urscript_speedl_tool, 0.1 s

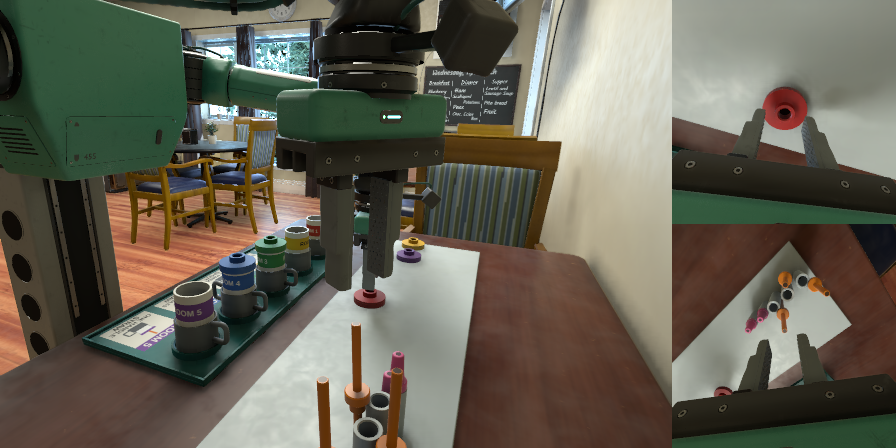R 20 109 261, 0 100 1, -81 1 -59, 29. L 66 273 605, 0 100 0, -23 0 -97, 41. Base. Camera 326, 1 28 96, 100 -2 0

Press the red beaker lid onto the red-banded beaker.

speedl(in_tool([0.000, 0.000, 0.000, 0.00, 0.00, 0.00]), a=5) # right
rq_move(188) # right
speedl(in_tool([-0.002, -0.003, 0.062, 0.00, 0.00, 0.00]), a=5) # left
rq_move(160) # left
set_base([0.000, 0.000, 0.00])
